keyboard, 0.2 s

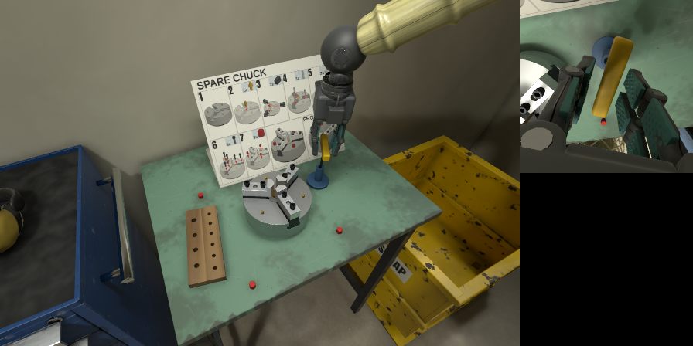R 148 436 524, -2 100 0, 100 2 -7, 36. Camera 582, -3 71 70, 100 4 0

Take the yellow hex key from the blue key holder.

> d1 f21 x4
